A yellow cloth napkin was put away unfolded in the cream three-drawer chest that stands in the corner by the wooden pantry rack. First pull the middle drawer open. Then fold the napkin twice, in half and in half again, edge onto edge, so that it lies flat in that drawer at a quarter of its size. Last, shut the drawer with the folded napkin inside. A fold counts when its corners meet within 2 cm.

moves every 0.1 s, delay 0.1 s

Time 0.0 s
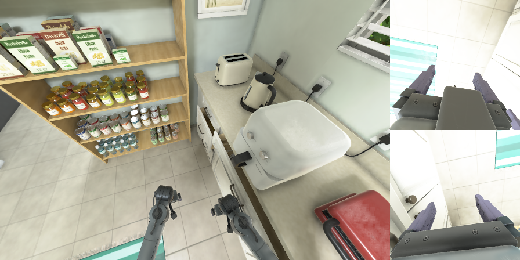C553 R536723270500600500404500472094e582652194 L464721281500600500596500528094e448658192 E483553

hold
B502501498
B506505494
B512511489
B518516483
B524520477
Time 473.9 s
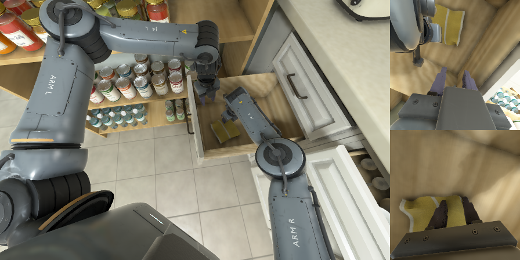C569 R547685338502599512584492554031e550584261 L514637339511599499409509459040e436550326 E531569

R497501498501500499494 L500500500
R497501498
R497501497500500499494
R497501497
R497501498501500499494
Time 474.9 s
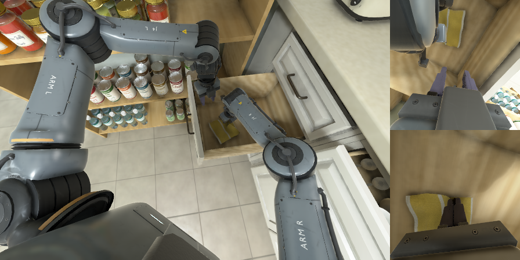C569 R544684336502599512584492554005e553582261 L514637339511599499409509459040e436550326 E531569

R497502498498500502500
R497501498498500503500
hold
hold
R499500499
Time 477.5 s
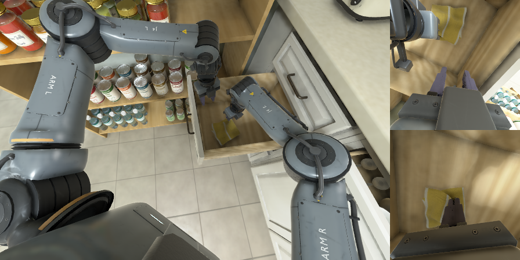C569 R547670332499600506586498551002e560572260 L514637339511599499409509459040e436550326 E531569

R505488493497502500500
R505489492498503499500
R505490491498503499500
R506490490497503499500
R506490490497504500500
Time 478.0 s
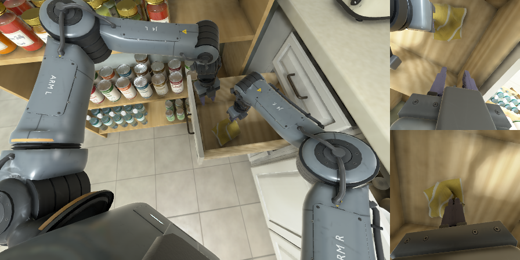C569 R550663328500600502589499546002e564567258 L514637339511599499409509459040e436550326 E531569

R507490490498505500500
R507491490498504499500
R507491490497504499500
R506491490497504499500
R505492491498503499500
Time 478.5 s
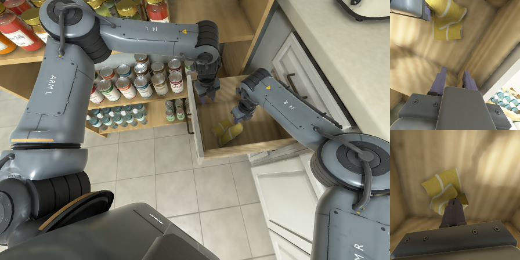C569 R554658322502600497592500539002e569563256 L514637339511599499409509459040e436550326 E531569

R504494494498502500500
R503496496499502500500
hold
R500500499
hold
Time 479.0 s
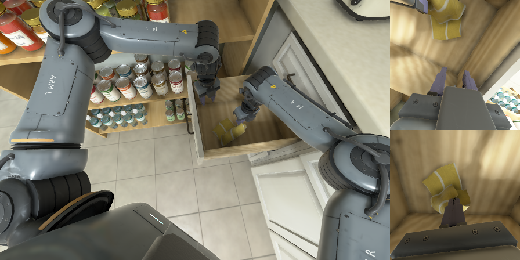C569 R555656320502600496593500537002e571562255 L514637339511599499409509459040e436550326 E531569

hold
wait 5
R500500498500503500500 L501501500
R501500495500506499500 L503502500
R503501491500510499500 L505504499500499500500
R504501488501513499500e515497492 L506505498500499501500
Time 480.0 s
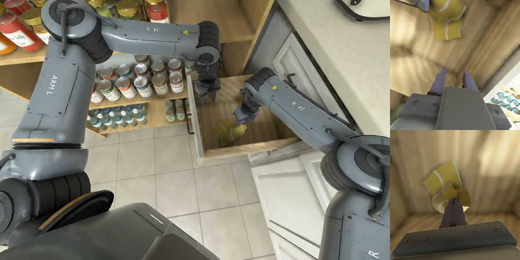C569 R556656318503600496596499528002e573562254 L515638339511599499410509458040e437551326 E531569

R504502485501515499500e516496491 L508505498
R504502484501517498500 L508506499500499501500
R504501484501517498500 L507506499
R504501485501517498500e514499491 L508506499
R504502485501517498500e511494492 L508506499499499501500
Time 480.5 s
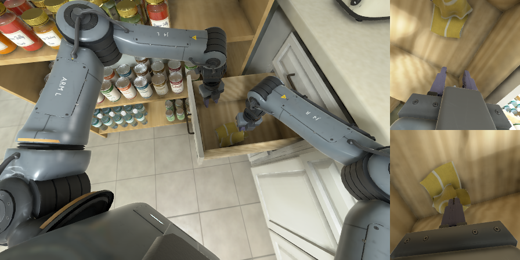C569 R558657309505600497600495497002e582561249 L519641338509600499410508457040e443553326 E531569

R504502484501517498500e510493492 L508507498
R504501485501516498500e510494492 L509507498500499500500
R504502486501515499500e508494493 L510509498500499501510
R502501490501511499500 L513514499500498501500
R502500493500507499500 L517520499499497501500
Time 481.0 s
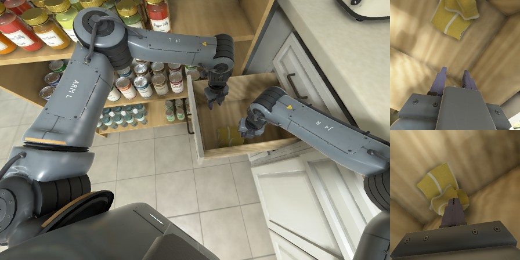C569 R560658302507600498595492470002e587557245 L525646337507600498411506455040e450556325 E531569

R501500497 L521524499499497501500
R500501499500501500500 L524528499499497501500
R500500500 L524529499499496502500
L524530499500496502500
L524529499500497501500
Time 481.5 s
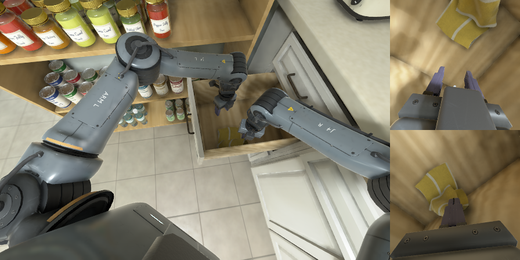C569 R560658301508600497594492467002e587557245 L539663337504600496414502448050e468566319 E531569

L523529499499497501500
L523528499499496501500
L521525499500497501500
L515518499500498501500
L510511500
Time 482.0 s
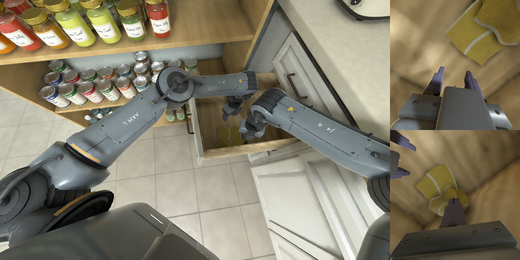C569 R560658301508600497594492467002e587557245 L549675336502600495417499444050e486579307 E531569

L505505501
hold
hold
L499500501500499500500
hold
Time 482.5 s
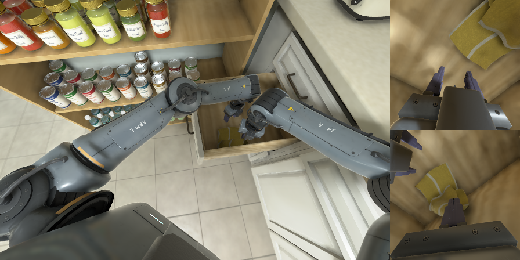C569 R560658301508600497594492467002e587557245 L550677336502600495417499444050e488581304 E531569

L500500499500501500500
L501501496498504499500
L502501492495506497500
L503501487493510496500
L503501484491513496500
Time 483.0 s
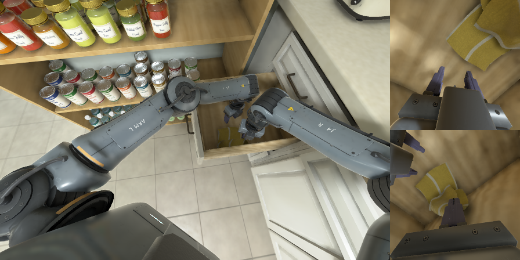C569 R560658301508600498594492467002e587557245 L551677332505599486411498454050e487581305 E531569

L503502483490514496500
L504502482490514495500
L504502483490514495500e504502496
L502503485491512496500e507505493
L502507488494510498500e509508489
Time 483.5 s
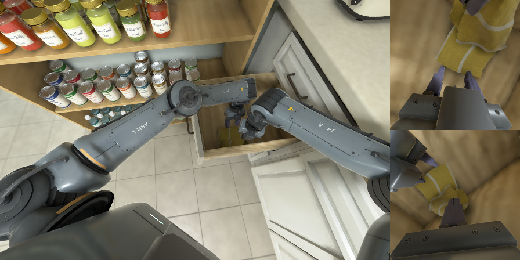C569 R560658301508600497594492467002e587558245 L552679323507594467402500478050e489583302 E531569

L503512491497508499500e509510488
L502514493499506500500e509512488
L501513495499505500500e506513488
L500509497500503500500e503509492
L498506501501500500500
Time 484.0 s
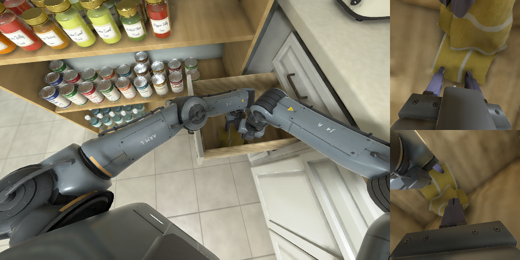C569 R560658301508600497594492467002e587558245 L553685320504594465401500488050e493589296 E531569

L494505505503497501500
L488505508505495502500
L485505510505494502500
L483504511505493502500
L483504511506493502500
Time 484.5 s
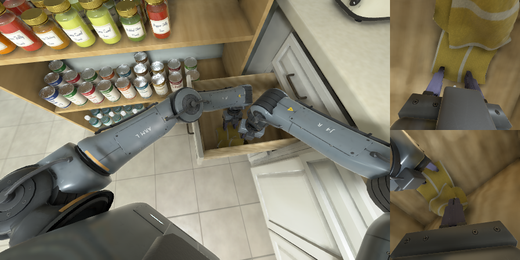C569 R560659301508600498594492467002e587558245 L549685324505596472402499479050e487586304 E531569

L484504511506493503500
L484504511506493503500
L485503510505493502500
L484503511505492503500
L484503511506493503500
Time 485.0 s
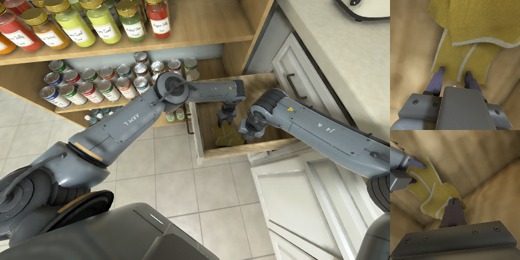C569 R560658301508600498594492467002e587558245 L542685331505598483406499466050e478583312 E531569

L486502510505494502500
L488499509504494502500
L493494507504496502500
L500489504503499501500
L508488504502501501500
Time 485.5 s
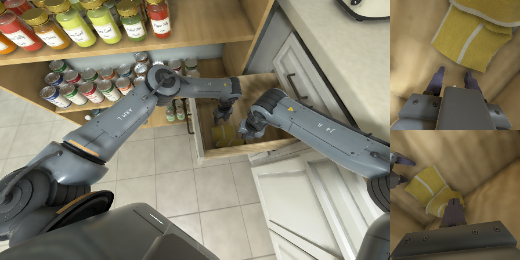C569 R560658301508600497594492467002e587558245 L538682335503600492409500459050e474580315 E531569

L513491505502502501500
L516494506503503502500
L516496506503504502500
L514497504502503501500
L510498503502502500500
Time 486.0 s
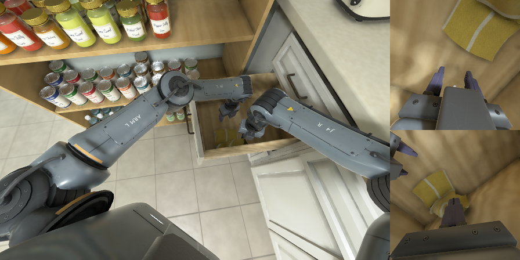C569 R560658301508600497594492467002e587558245 L545680338500600495407499464050e485580307 E531569

L505499502501501500500
L501500501
hold
hold
L503499496497502499500
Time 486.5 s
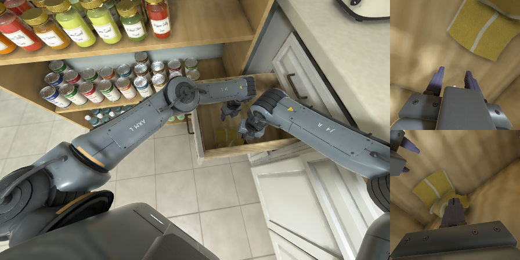C569 R560658301508600497594492467002e587558245 L547679338500600496406499465050e487581305 E531569

L506498490494504497500
L510498483490505495500
L513498479487506494500
L514498476486507494500
L514498476486508493500
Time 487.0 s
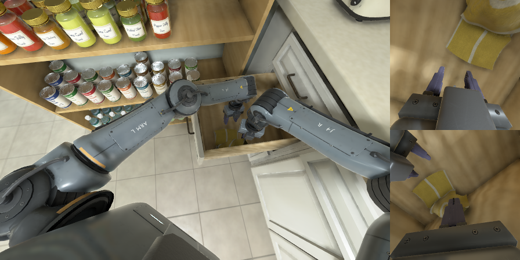C569 R560658301508600497594492467002e587558245 L552678329508597476403501475050e489583303 E531569

L512499479487507494500
L510501482489507496500
L508505485493507497500
L505510489497506498500e503507495
L502512491498506500500e501505497
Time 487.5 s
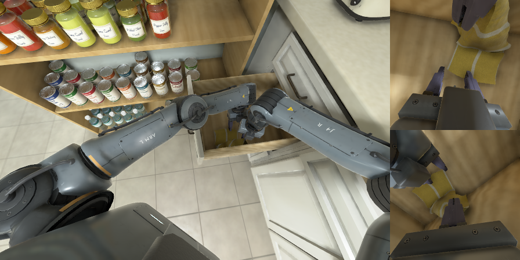C569 R560658301508600497594492467002e587558245 L557680319510591459401506487050e493588297 E531569

L502512492498506500500e501507496
L503511493499505499500e501507496
L502508494499503499500e500506497
L500504498500501500500e500501500
L498505501502499501500
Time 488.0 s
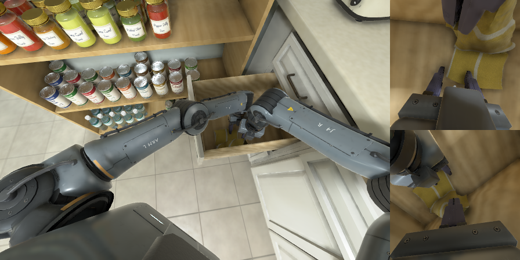C569 R560658301508600498594492467002e587558245 L558684316506590457400505495050e494590295 E531569

L495506506505497501500
L492506511507496501500
L490506514507495501500
L489506514507495501500
L490506513508495502500
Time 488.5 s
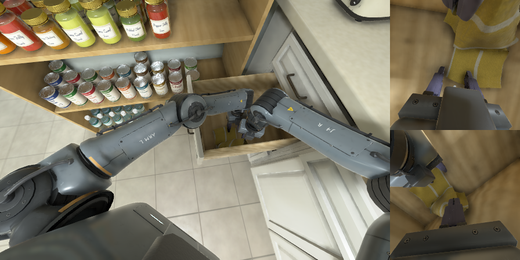C569 R560658301508600498594492467002e587558245 L555685322507595468401503487050e491586299 E531569

L490506512508495502500
L490506512508496501500
L489505514508496501500e490498510
L489505514508495502500e492500507
L490505513508495502500e492500507
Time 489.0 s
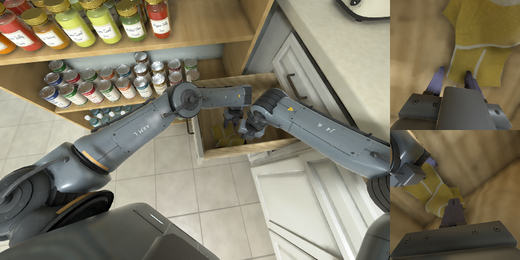C569 R560658301508600498594492467002e587558245 L550685329505598483402502478050e488583304 E531569

L490505513508495501500e490500509
L489505513507495501500e490499509
L489505513507495502500
L490505513508496502500
L492504510506497501500
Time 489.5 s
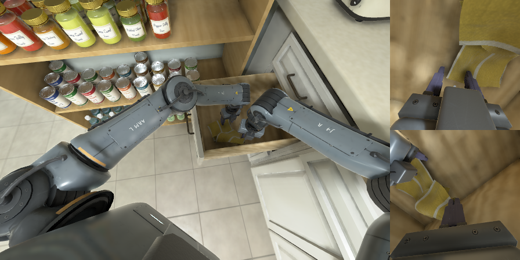C569 R560658301508600498594492467002e587558245 L547686335503600495404502471050e485581307 E531569

L493504508504497500500
L494504506503498500500
hold
hold
hold
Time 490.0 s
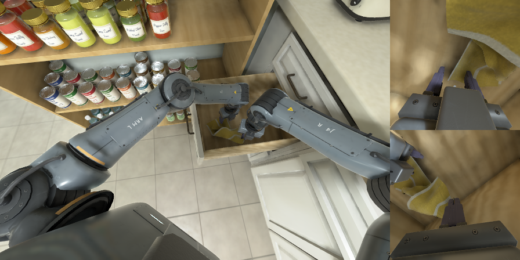C569 R560658301508600498594492466002e587558245 L545686337503600498405502468050e483581308 E531569

hold
hold
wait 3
L497504502501501500494
L497503502
hold
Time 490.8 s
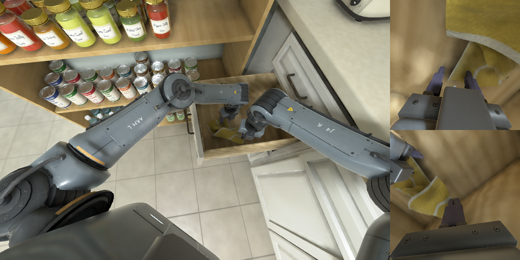C569 R560659301508600498594492466002e587558245 L545686337503600498405502468050e484581308 E531569

hold
hold
hold
L498503501501500500494
L497503501
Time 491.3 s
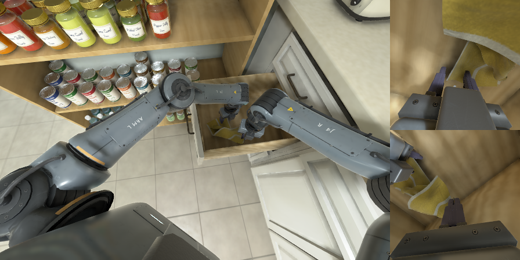C569 R560659301508600498594492466002e587558245 L545686337503600498405502468039e483581308 E531569

L496502500501500499494
L495502500
L495502500501500500494
L495502500501500500500
L495502500501500499494
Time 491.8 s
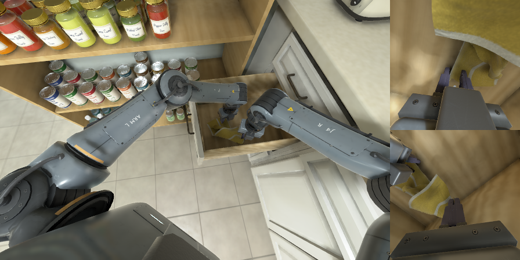C569 R560659301508600498594492466002e587558245 L544686336503600499405503468026e481580311 E531569

L495502500
L495502500501500500494
L495502500
L495501500500500500493
L495501500500500501493
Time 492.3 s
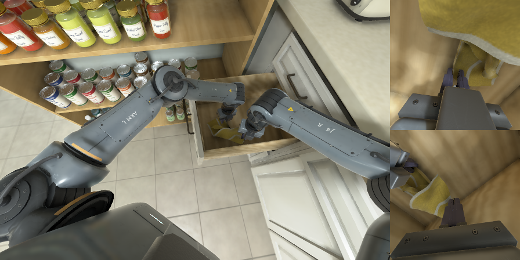C569 R560658301508600498594492466002e587558245 L542686336504600499405504468006e478579313 E531569

L495501500500500501495
L495501500500500502500
L495501500
L496500500500500502500
L496500500500500503500
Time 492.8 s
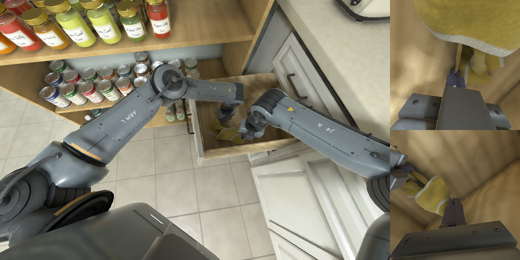C569 R560658301508600498594492466002e587558245 L540685335502600498405502469003e478578313 E531569

L497500500
L498500501500500502500
L498498502
L499496501
L499494500
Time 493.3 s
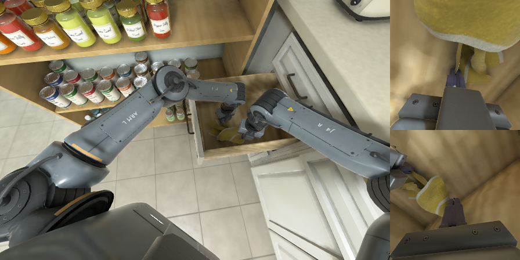C569 R560658301508600498594492466002e587558245 L539685335500600497405499469003e479578312 E531569

L499492500
L500491501
L500491501
L500491500
L500492500
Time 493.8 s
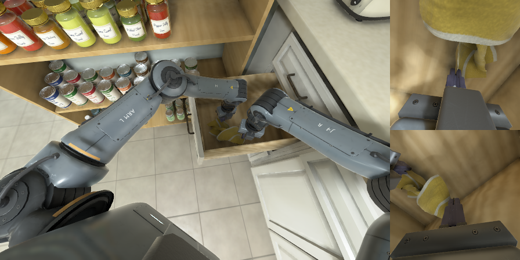C569 R560658301508600497594492467002e587558245 L539680336500600498405499469003e478575313 E531569

L500494500
L500496500
hold
hold
L500500499
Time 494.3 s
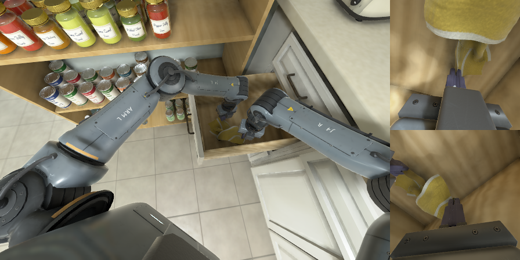C569 R560658301508600498594492467002e587558245 L539678336500600498405499469003e477573314 E531569

hold
hold
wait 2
L500500501
R498499500500498501500 L499497502501499499500
R497498499499495501500 L498494502501498499500
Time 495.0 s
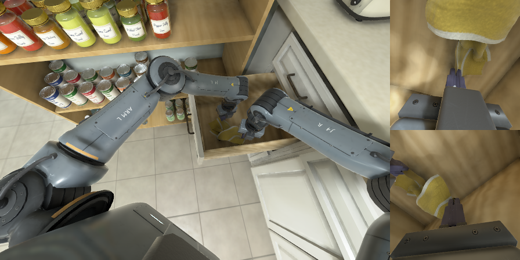C569 R560658301507600498594493468002e587558245 L539677336500600498405500468003e477573314 E531569

R494496499499490502500 L495489505501497499500
R492495499499486503500 L494484507502496498500
R491494499498484503500 L493481509503495498500
R490493499498483503500 L493481509502494498500
R490493498498483503500 L493481509502494497500
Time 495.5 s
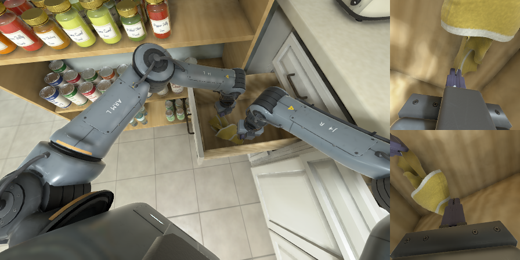C569 R555655301503600497600497497002e586555245 L536667340505600502409505459003e469567319 E531569

R491493497498483503500 L492482509503495497500
R491494497497483503500 L492482510503495498500e486484505
R491495496497482503500 L492483510503495499500e488487504
R492495496498482503500 L493486510503495499500e491491503
R493496495498482503500 L494490510503496500500
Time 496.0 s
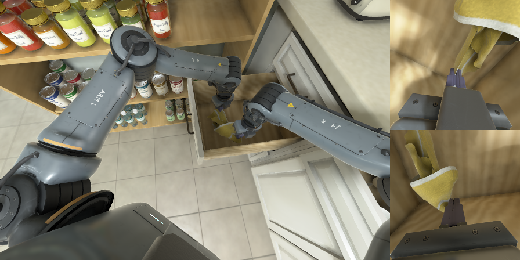C569 R549651301498600496596503528002e585552245 L533659343508599507412510453003e461560322 E531569

R494498494497481503500 L495492510503497500500
R495498493497481503500 L495493510504497500500
R494498493497481502500 L494493511504496501500
R494498493497481502500 L495493511503496501500
R494498492497481503500 L495492511504496500500
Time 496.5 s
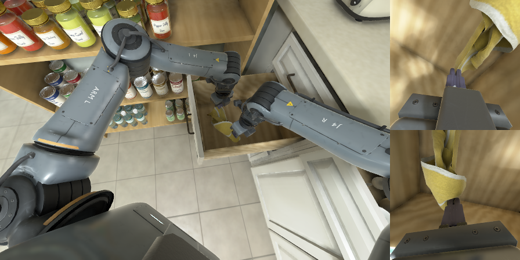C569 R545649301494600495581507558002e583549246 L531655344508599510414512450003e459558322 E531569

R494498491497481503500 L495492512
R494498490496480503500 L494493513504496500500
R493499489496479503500 L494493514505495501500
R493499489495479502500e491491503 L494492515505495501500
R494500487495479502500e489491504 L494492516505495500500
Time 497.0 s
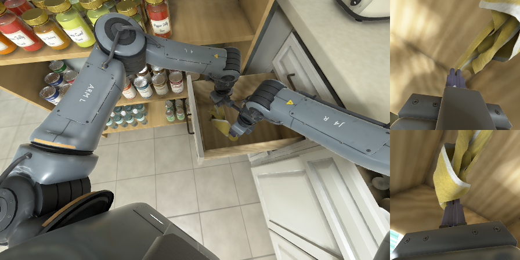C569 R542647302491599495557509582002e581545246 L530651345508599512416513448003e457555323 E531569

R494500487494479503500 L494492517506495500500
R493500485494479503500 L494491518506495500500
R493500484494478502500 L494491520506495500500
R493501483493478502500 L494492521507494500500
R493501484493480502500 L494492519507494500500
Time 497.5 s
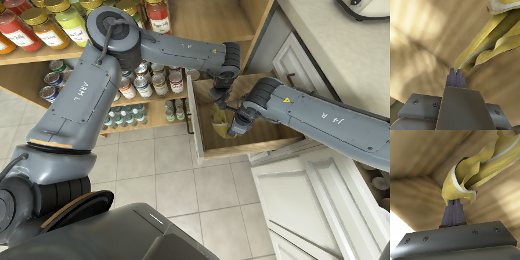C569 R538644301489599493528510595003e578541246 L529647347508599515417515446003e455553323 E531569

R495502485493482502500 L494491517506495500500
R496503484492486501500 L495492517505495500500
R498504485492490500500
R500505485 L497496515505496500500
R500502494496499500500
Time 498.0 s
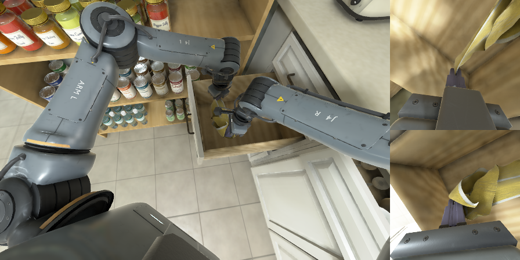C569 R536644299488599488507513599002e575540247 L527644350507598520420517443003e455552323 E531569

L498500505
hold
hold
hold
hold
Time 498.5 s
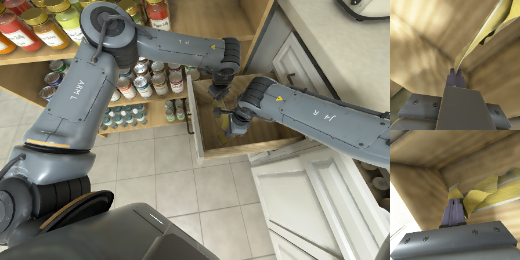C569 R536644299488598487506514599002e575540248 L527644350507598520420518443003e454552323 E531569

hold
hold
hold
hold
hold
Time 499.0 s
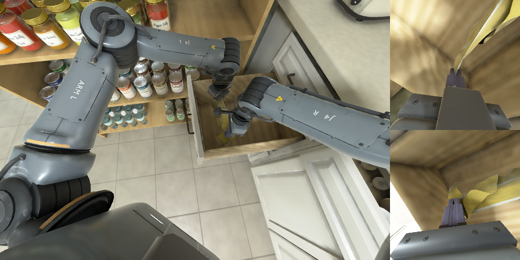C569 R536644299488598487506514599002e575540248 L527644350507598520420518443003e454552323 E531569

hold
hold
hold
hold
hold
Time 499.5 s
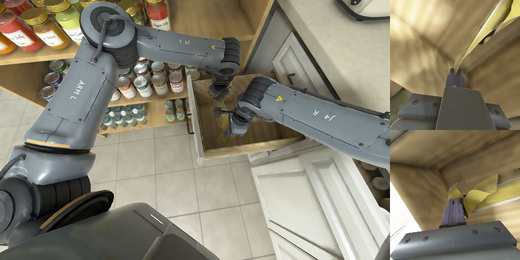C569 R536644299488598487506514599002e575540248 L527644350507598520420518443003e454552323 E531569

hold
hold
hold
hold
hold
